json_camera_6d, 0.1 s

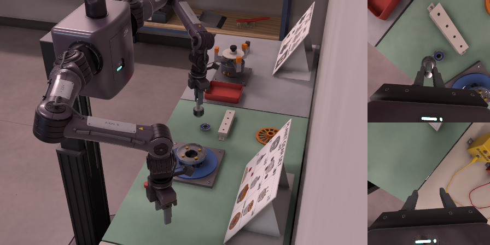R -64 279 1491, 1 81 58, 45 52 -73, 56. L 66 -97 2120, 2 81 59, 44 52 -73, 19. Base. Camera 1289, -2 -81 -58
{"right": {"position": [-0.064, 0.279, 1.491], "rotation": [0.895, -0.270, 0.356, 0.447, 0.515, -0.731], "gripper": 0.056}, "left": {"position": [0.066, -0.097, 2.120], "rotation": [0.896, -0.275, 0.349, 0.444, 0.519, -0.731], "gripper": 0.019}, "base": [0.000, 0.000, 0.000]}

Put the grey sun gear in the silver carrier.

{"right": {"position": [-0.064, 0.279, 1.491], "rotation": [0.894, -0.271, 0.356, 0.447, 0.515, -0.731], "gripper": 0.056}, "left": {"position": [0.059, -0.075, 2.066], "rotation": [0.896, -0.273, 0.350, 0.444, 0.515, -0.733], "gripper": 0.009}, "base": [0.000, 0.000, 0.000]}
